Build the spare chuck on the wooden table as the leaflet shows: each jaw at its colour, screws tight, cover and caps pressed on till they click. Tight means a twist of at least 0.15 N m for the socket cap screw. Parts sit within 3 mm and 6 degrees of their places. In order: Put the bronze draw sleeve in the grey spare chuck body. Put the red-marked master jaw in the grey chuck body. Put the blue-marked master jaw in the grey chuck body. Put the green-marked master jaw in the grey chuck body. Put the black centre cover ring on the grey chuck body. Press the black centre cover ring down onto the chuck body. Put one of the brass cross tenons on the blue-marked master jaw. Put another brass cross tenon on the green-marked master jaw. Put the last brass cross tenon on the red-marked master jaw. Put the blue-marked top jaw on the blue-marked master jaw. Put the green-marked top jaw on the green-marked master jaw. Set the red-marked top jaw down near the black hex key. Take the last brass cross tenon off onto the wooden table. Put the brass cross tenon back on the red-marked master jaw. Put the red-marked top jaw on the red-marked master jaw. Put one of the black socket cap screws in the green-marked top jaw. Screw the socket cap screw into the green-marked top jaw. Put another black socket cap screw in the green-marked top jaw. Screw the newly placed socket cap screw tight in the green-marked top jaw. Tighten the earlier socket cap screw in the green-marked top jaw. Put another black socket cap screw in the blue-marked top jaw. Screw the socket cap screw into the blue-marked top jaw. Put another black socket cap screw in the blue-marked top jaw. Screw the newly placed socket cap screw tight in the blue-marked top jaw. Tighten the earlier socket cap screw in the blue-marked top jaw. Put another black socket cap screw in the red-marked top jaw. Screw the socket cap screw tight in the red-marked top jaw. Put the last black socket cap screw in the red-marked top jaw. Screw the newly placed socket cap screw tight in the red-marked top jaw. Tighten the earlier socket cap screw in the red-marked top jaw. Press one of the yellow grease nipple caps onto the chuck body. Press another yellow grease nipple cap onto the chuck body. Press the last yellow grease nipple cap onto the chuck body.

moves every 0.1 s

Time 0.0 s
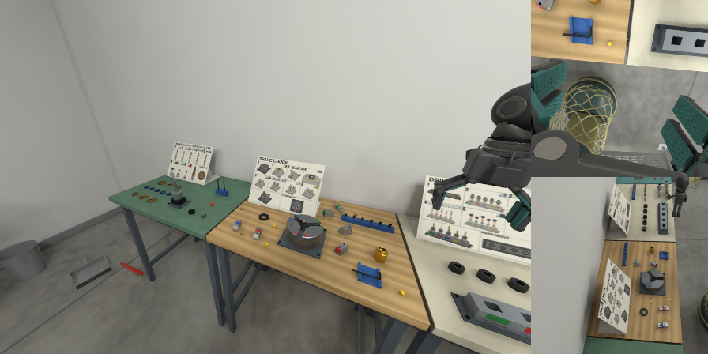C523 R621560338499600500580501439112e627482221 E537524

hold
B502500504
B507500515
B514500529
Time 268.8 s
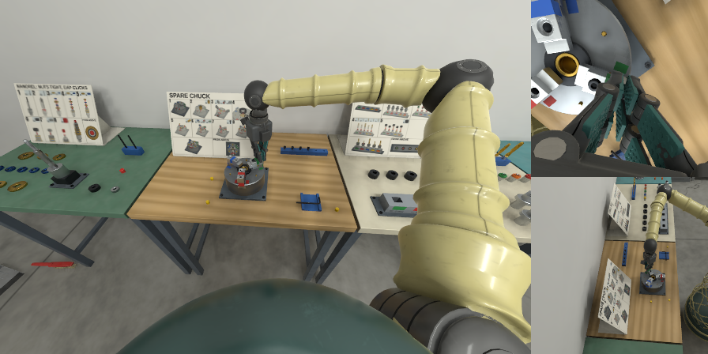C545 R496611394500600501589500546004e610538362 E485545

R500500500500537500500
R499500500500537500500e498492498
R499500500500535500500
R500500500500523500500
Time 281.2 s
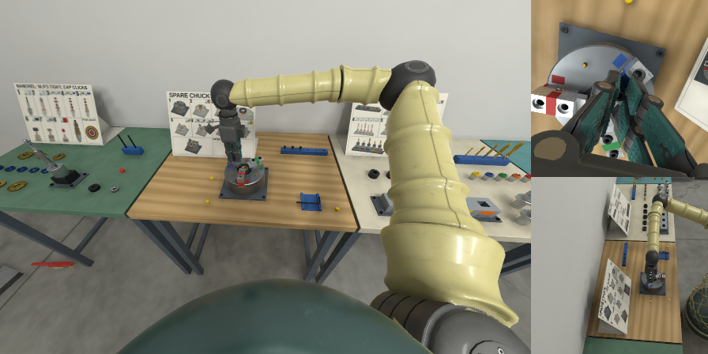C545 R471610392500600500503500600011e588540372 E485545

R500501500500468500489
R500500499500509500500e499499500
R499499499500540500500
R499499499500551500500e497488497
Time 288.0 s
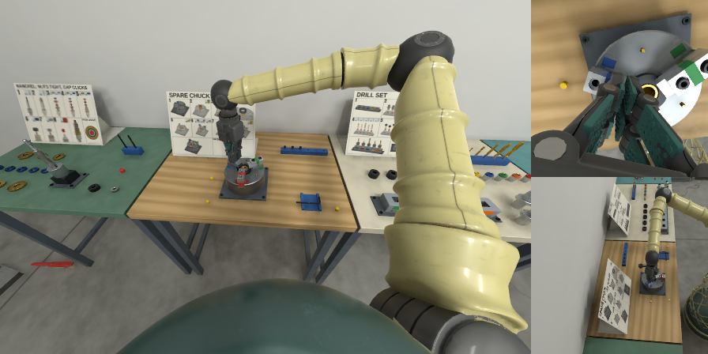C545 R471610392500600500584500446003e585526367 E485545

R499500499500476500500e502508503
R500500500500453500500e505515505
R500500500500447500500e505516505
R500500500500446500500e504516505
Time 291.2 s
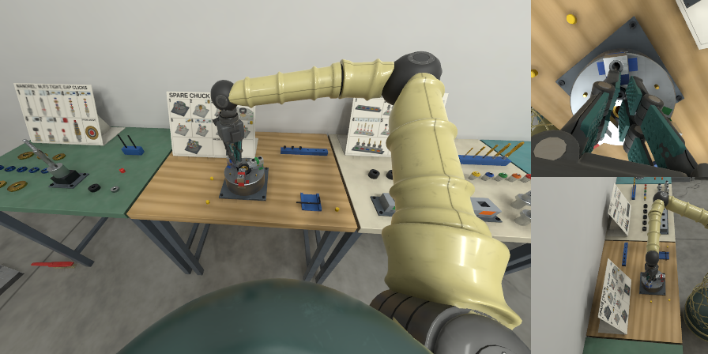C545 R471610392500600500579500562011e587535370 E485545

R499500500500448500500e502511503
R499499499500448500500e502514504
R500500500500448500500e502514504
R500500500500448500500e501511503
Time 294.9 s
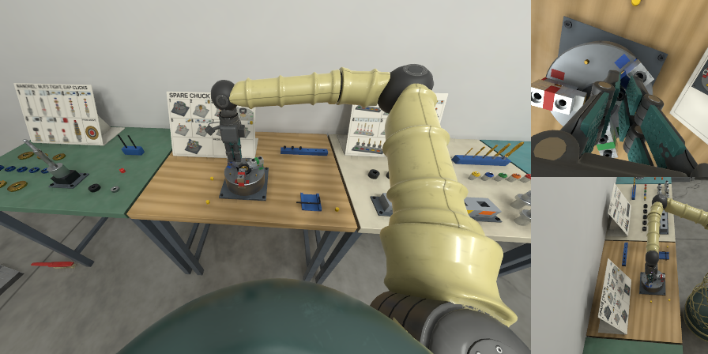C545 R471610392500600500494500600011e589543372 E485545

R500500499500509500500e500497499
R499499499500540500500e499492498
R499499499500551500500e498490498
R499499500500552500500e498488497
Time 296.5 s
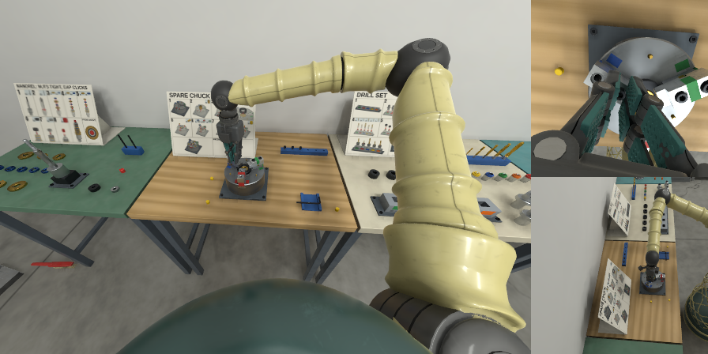C545 R471610391500600500598500481011e586530369 E485545

R499499500500447500500e503515505
R500500500500447499500e502514505
R500500500500448500500
R500501500500448500500e503513503
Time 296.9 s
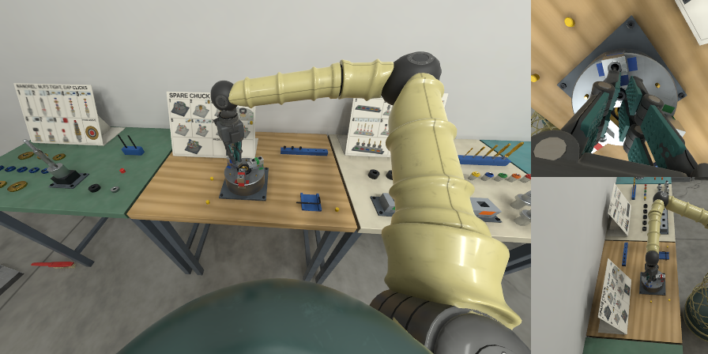C545 R471611391500600500582500557011e588536370 E485545

R500499500500448500500e502515504
R500500500500448500500
R499500500500448500500e501510503
R499500499500448500500e502512503
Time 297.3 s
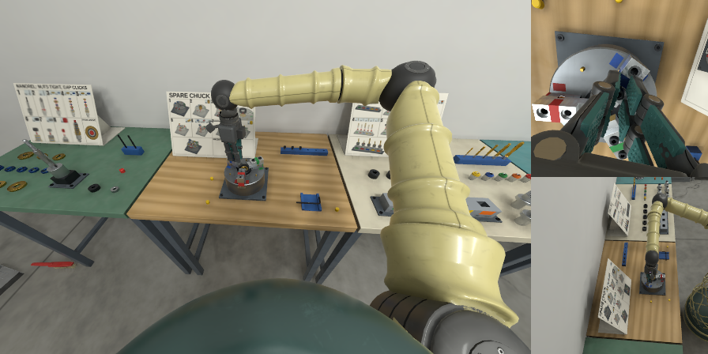C545 R471610392500600500526500596011e588541372 E485545

R499500500501461500489
R500500500501501500500e500500500
R500500499500536500500e499495499
R499500499500550500500e498491498
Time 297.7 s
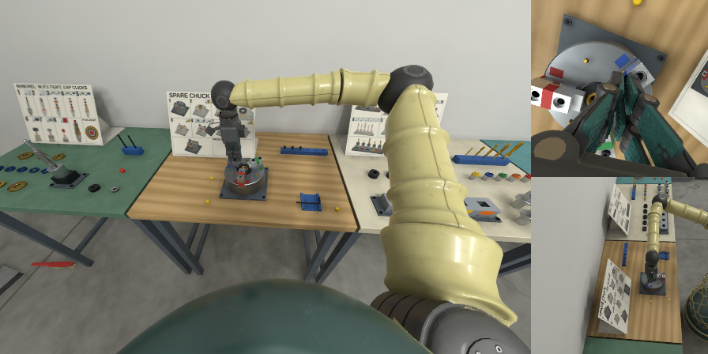C545 R471610392500600500510500599003e589542372 E485545

R500499499500552500500
R500499499500553500500e498489497
R500499499500553500500
R499499500500552500500e496488497
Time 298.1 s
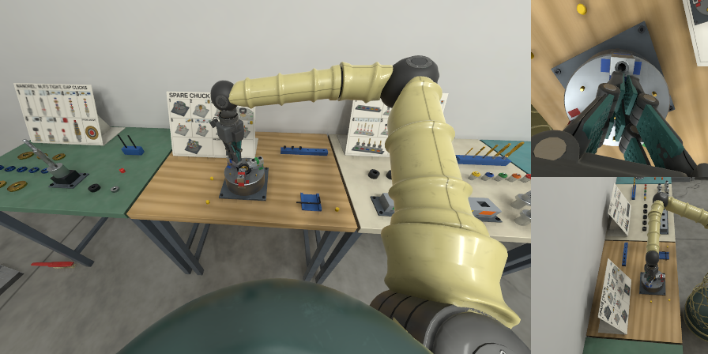C545 R471610391500600500578500562003e588537370 E485545

R499499500500552500500
R499499499500552500500e498487496
R500499499500552500500
R500499499500552501500e498487495
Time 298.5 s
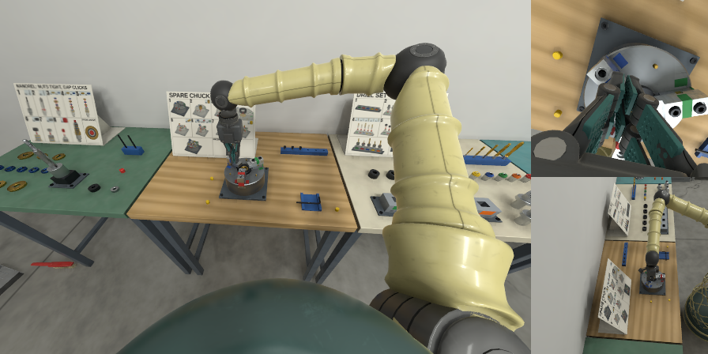C545 R471610392500600500599500488003e586530369 E485545

R500499499500552500510e498488496
R499499499500525500505
R499500500500482500500e502505502
R500501500500456500500e504514504
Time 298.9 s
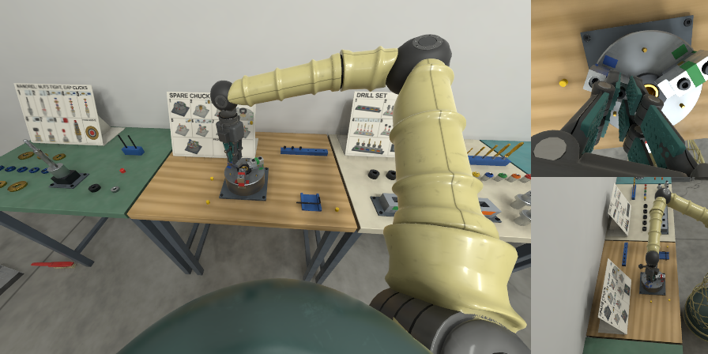C544 R471610392500600500591500460011e586529368 E485545

R501500500500448500500e504515504
R500500500500447500500e505514504
R499500499500448500500e503515505
R499500500500448500500
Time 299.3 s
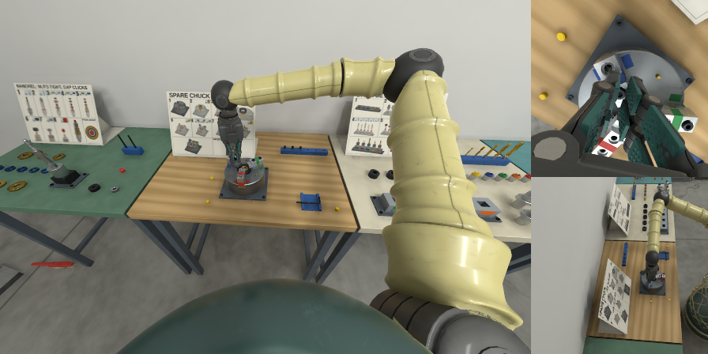C545 R471610391500600500593500536011e587535370 E485545

R500500500500448500500e502511503
R499500500500448500500e502514504
R500501500500448500500e502514504
R500500500500448500500e502512503
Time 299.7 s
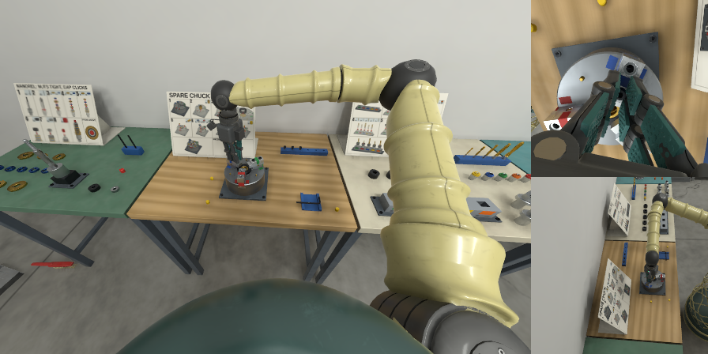C545 R471610392500600499540501592011e588540371 E485545

R500500499501448500500e500512503
R499500500501455500489
R499500499500492500500e500500500
R500500499500531500500e498494499
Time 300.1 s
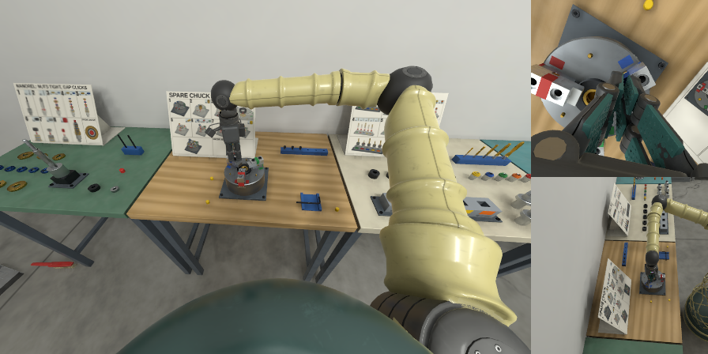C545 R471610392500600500490500599004e589543372 E485545

R500500499500549500500e498491498
R500499499500552500500
R500499499500552500500e498489497
R500499499500552500500
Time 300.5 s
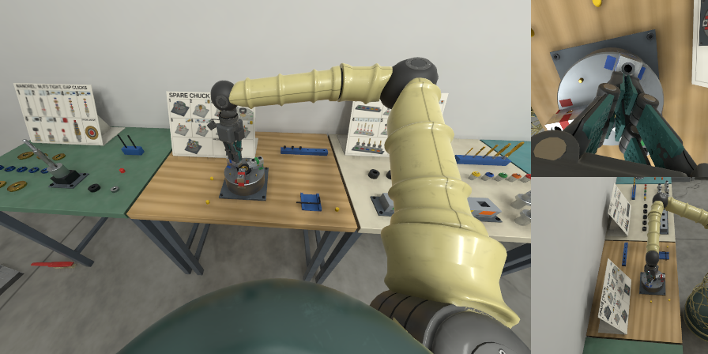C545 R471610392500600500553500585003e588538371 E485545

R500499500500552500500e498489497
R499499500500552500500
R499499500500552500500e497487496
R500499499500552500500e498488496
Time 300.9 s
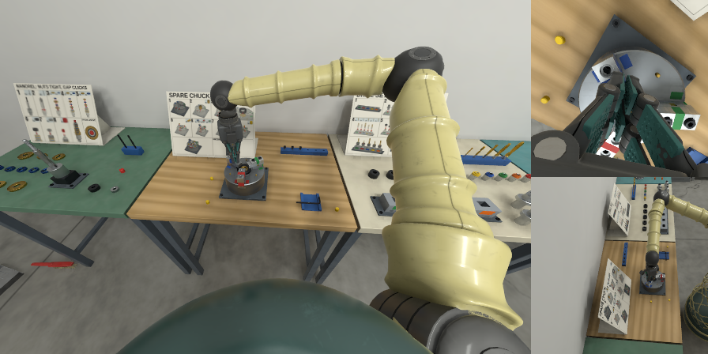C545 R471610392501600500599499512003e587533370 E485545

R500499499500552501500e497488496
R500499499500552500500e497485495
R499499499500542500500
R499499499500522500500
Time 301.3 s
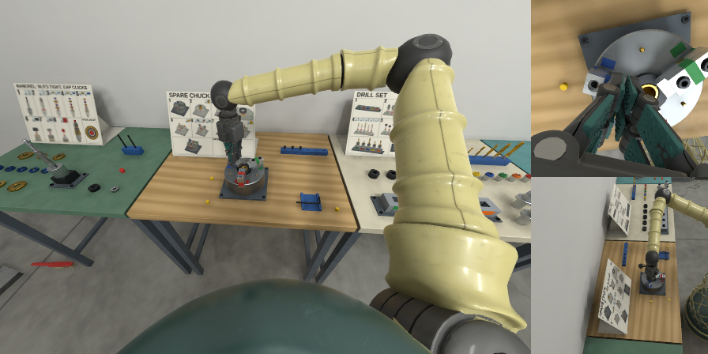C545 R471610392500600500582500443003e585527368 E485545

hold
hold
R500499500500477500510e504510503
R500500500500456500505
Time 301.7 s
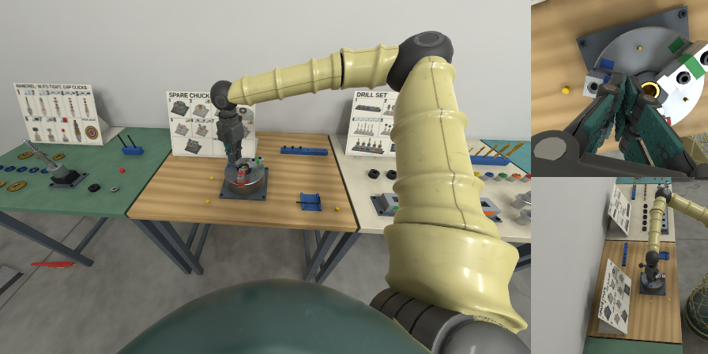C545 R471610392501600500586500449004e585528368 E485545

R500500500500449500500e505516505
R499500499500447500500
R499500500499447500500e503515505
R500500500500448500500e503516505
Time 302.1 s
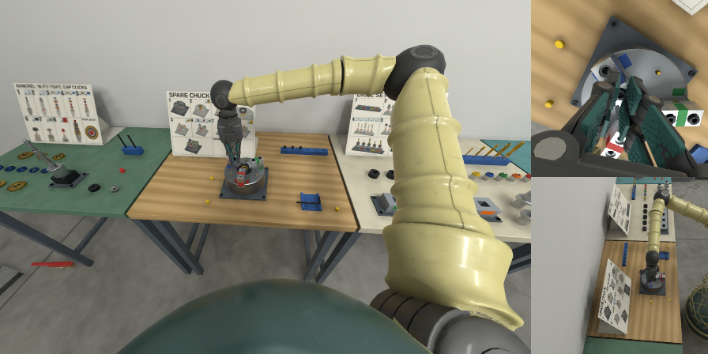C545 R471610391500600500599500516011e587534370 E485545

R500500500500448500500e503514504
R500500500500448499500e502513504
R500500500500448500500
R500500499500448500500e502511503
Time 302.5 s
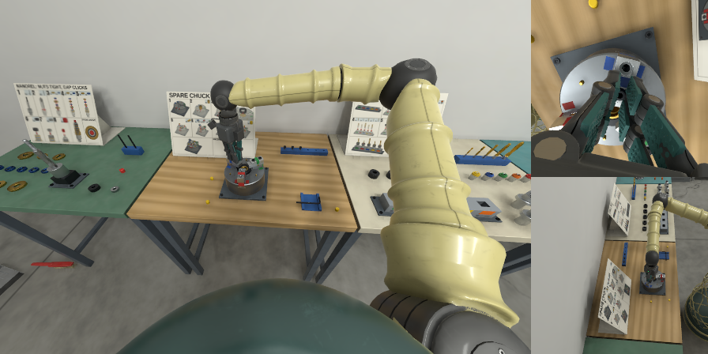C545 R471610392500600500550500586011e588539371 E485545

R500500499500448500500e501512503
R499501500500448500500e501512503
R499500500500468500489
R500500500500509500500e499499500
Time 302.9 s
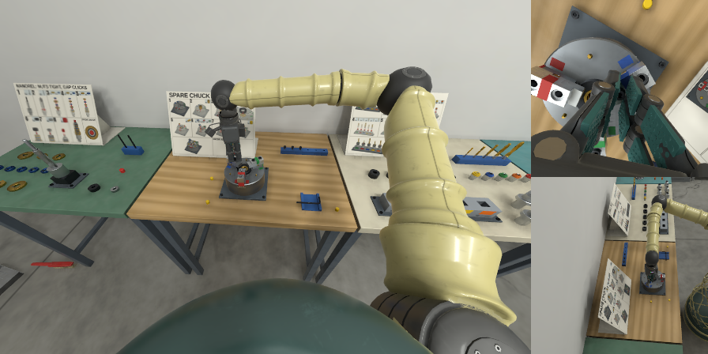C545 R471610392500600499485500599010e589544372 E485545

R500500499500541500500e499492498
R500500499500552500500e498489497
R500500499500552500500e498488497
R500499499500552500500e497488497
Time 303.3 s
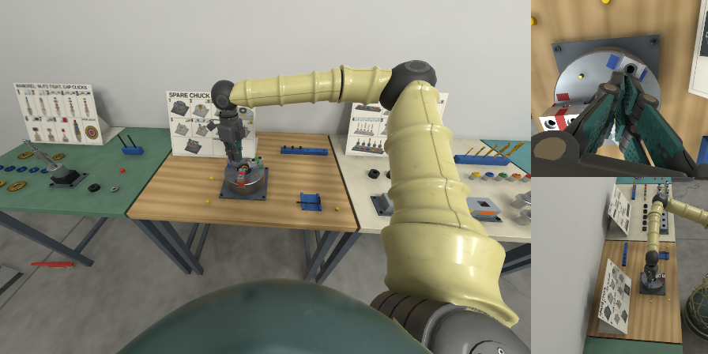C545 R471610392500600500551500586003e588539371 E485545

R500499499500552500500e497488497
R499499499500552500500e497488497
R499499500500552500500e497486496
R500499500500552500500e497487496
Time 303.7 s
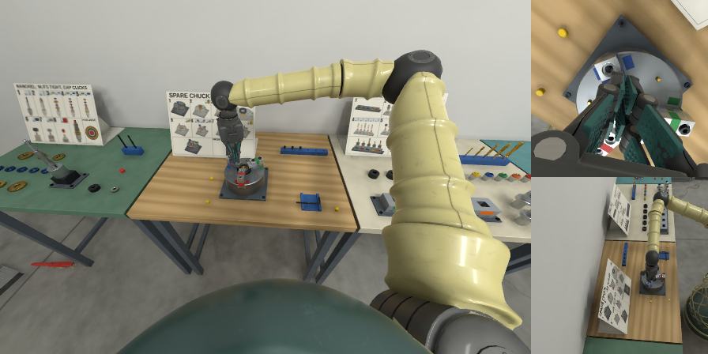C545 R471610392500600500597500523003e587534370 E485545

R500499499500552500500
R500499499500552500500e496486496
R499499499500549500510
R499499500500516500505e499497499
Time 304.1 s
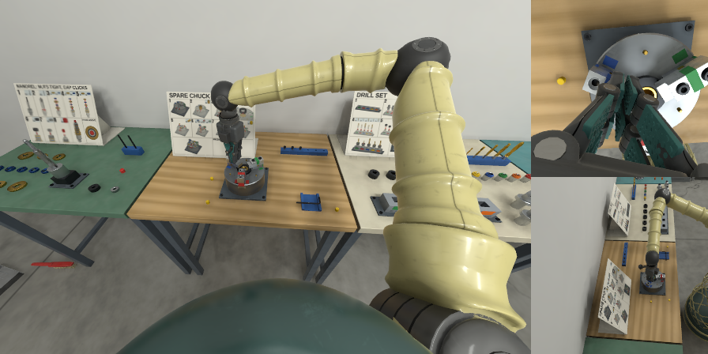C545 R471611392500600500586500449007e585528368 E485545

R499500500500475500500
R500501500500453500500e504516505
R500500500500448500500
R500500500500449500500e503514504
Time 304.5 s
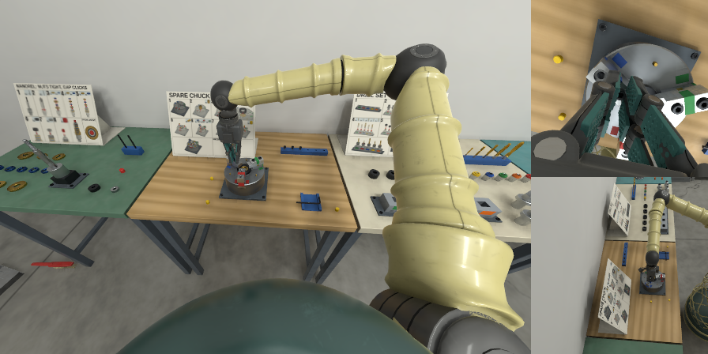C545 R471610391500600500600500502011e587532369 E485545

R500500500500450500500e503514504
R500500500500449500500e502514504
R500500500500449499500e502513504
R499500499500472500489
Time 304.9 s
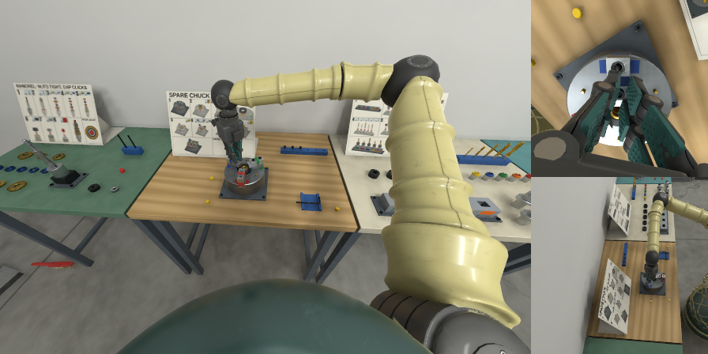C545 R471610392500600500571500571011e588538371 E485545

R499500499500513500500
R500500500500541500500e498489497
R499499499500550500500e498489497
R500499499500551500500e496489497
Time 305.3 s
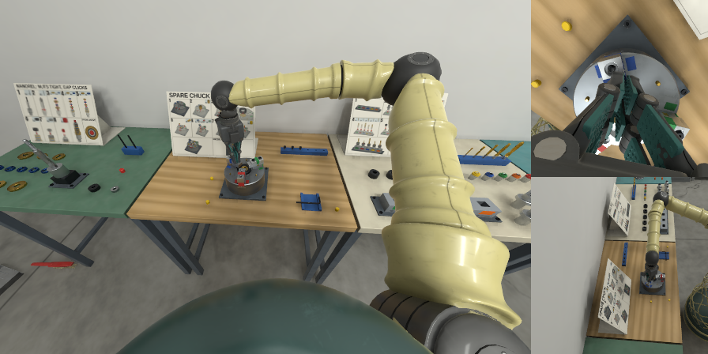C545 R471610392500600500594500534003e587535370 E485545

R500499500500551500500
R500499500500551500500e497487496
R499499499500552500500
R499499499500546500500e496487496
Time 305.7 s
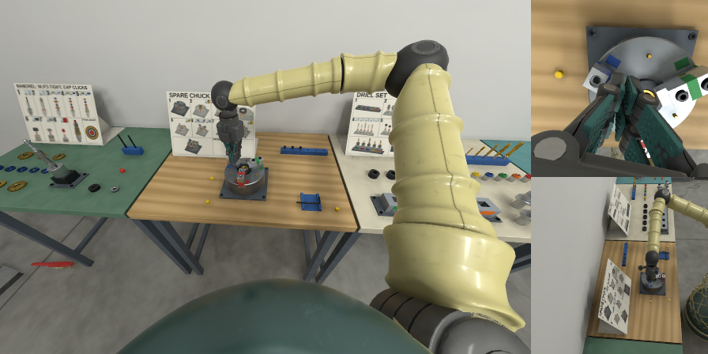C545 R471611392500600500591500458003e586529368 E485545

R499499499500526500500
R500499499500508500500
hold
hold
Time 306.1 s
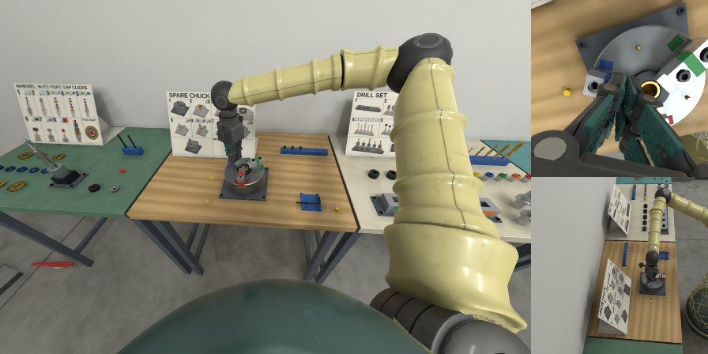C545 R471611391500600500579500438003e585527368 E485545

R500499499500500500510
R499499499500500500508
hold
hold
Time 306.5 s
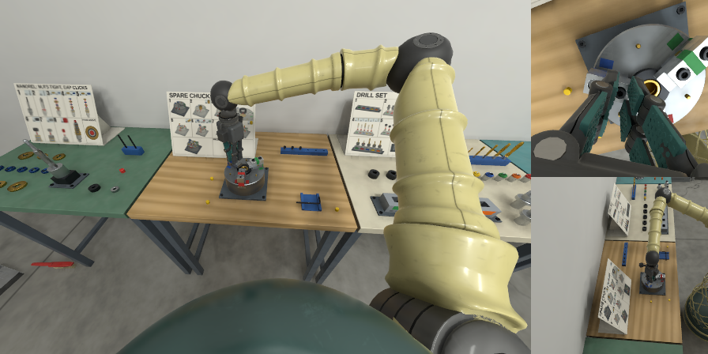C545 R471610391500600500579500438014e585527368 E485545

R501499501
R501496501
R504493504500499500500
R511490510500496500500
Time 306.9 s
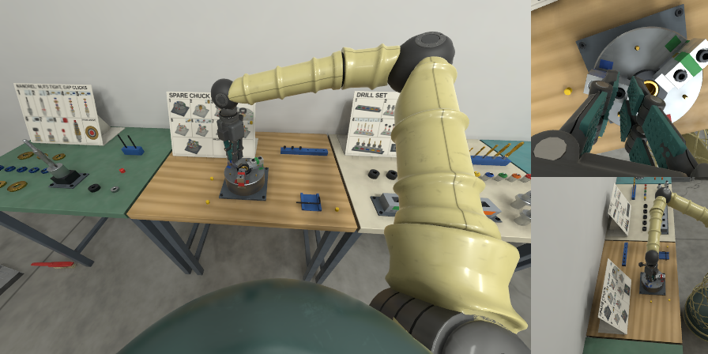C545 R472609392500600500579500439014e586527367 E485545

R521489518500493500506e518504496
R530493527500491500500e524509496
R536497533500490500510e527512495
R538501534500489500500e526513495
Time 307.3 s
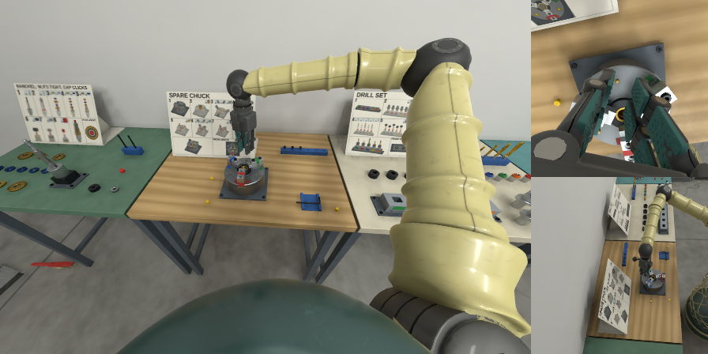C545 R484606403500600500586500449024e596530365 E485545

R537505533500488499504e523513496
R536510532501488499500e521514497
R536515532501489500500e520516497
R536518532500489500503e519517497
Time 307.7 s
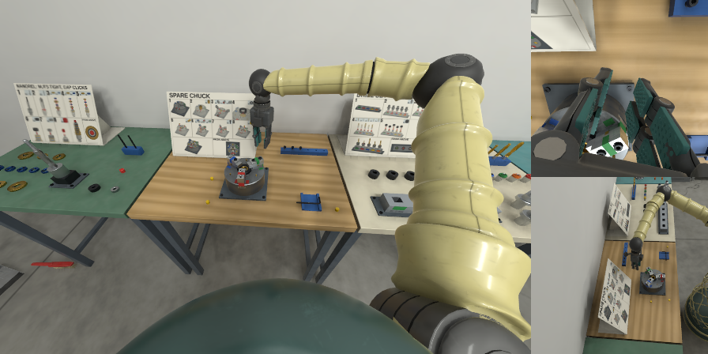C545 R501610418500600500594500465029e606536364 E485545

R536519532500488499500e515516498
R535519532501488499500e514516498
R534520531501489500500e512516499
R533519529501490500500e510514499
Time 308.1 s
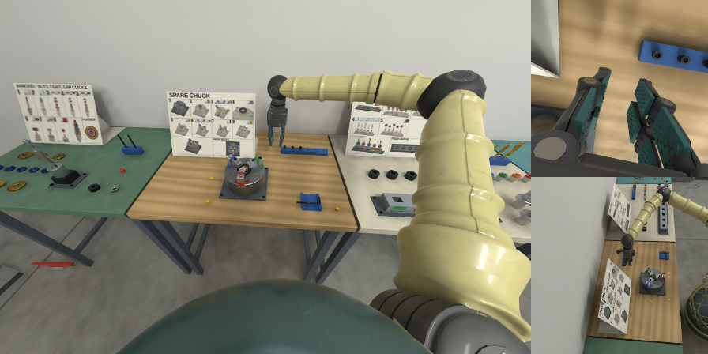C545 R516618432500600499598500483032e612544363 E485545

R529516526501490500500e508512499
R520511518500493499500e504508500
R511506511500496499500e502505500
R504502504
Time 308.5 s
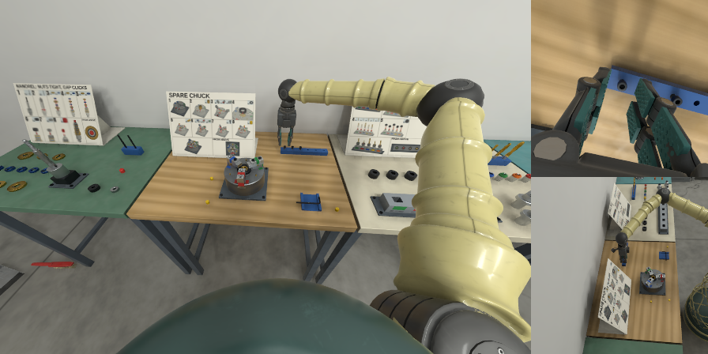C545 R525624440500600499600500493032e614548363 E485545

R501500500501500500500
hold
hold
R499500500
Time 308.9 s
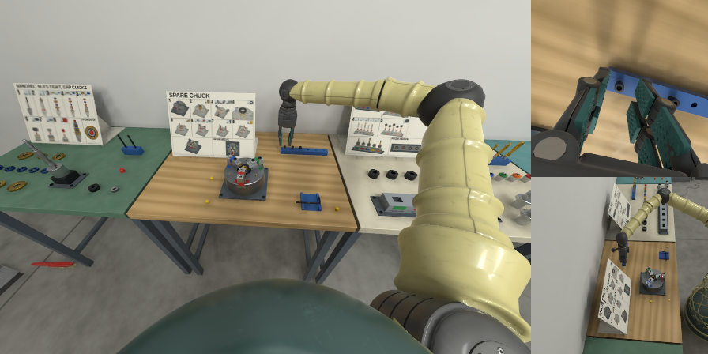C545 R526624440500600500600500494032e615548363 E485545

hold
R499500500
R498500500
hold
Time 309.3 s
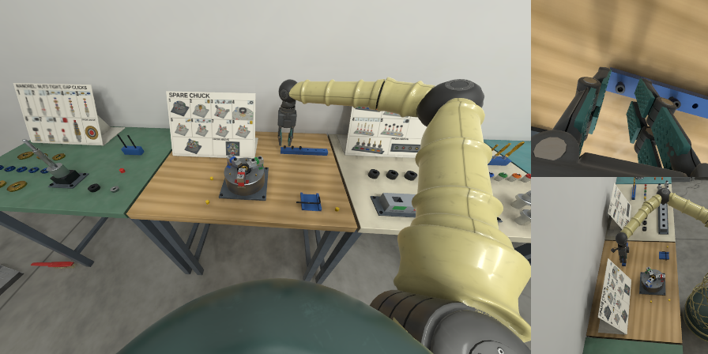C545 R526624441500600500600500494032e614548363 E485545

hold
hold
R500503499500500500494
R501507498500500500488
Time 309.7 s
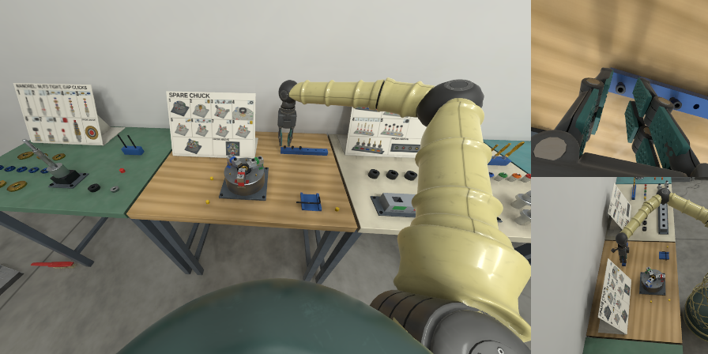C545 R526625440500600500600500494020e615548363 E485545

R501511498
R500512499
R500510499
R499506499
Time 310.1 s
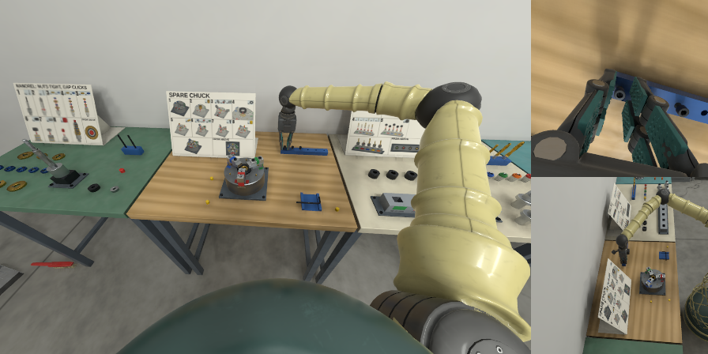C545 R526630440500600500600500494020e615549363 E485545

hold
hold
R500499500500500500480
hold
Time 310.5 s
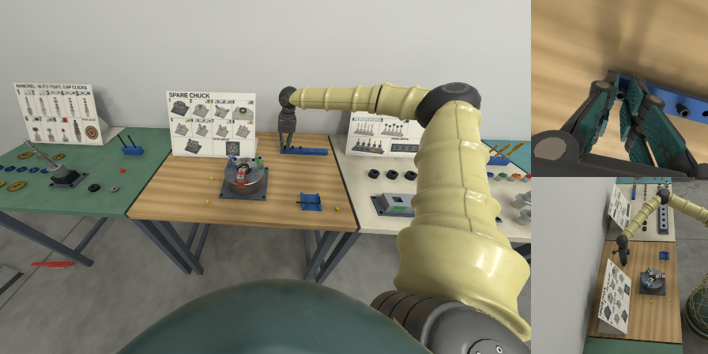C545 R526630440500600500600500494007e615549363 E485545

hold
hold
hold
hold
